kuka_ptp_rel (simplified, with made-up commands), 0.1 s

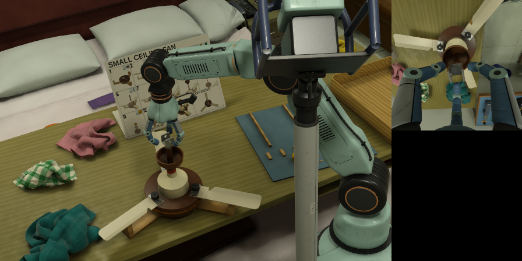R joints -45 25 75 -6 75 -100, 395 379 280, 0 -1 -100, -83 56 0, 50, tips 0 -33 147, 28 16 147, -29 17 147. Torso joints 266. Base. Camera -707 728 1290, 70 -28 -65, -42 -91 -6

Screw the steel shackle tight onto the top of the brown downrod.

PTP_REL {A1 0.03, A2 -0.11, A3 0.18, A4 0.20, A5 -0.10, A6 12.71}
GRIP(49.4)
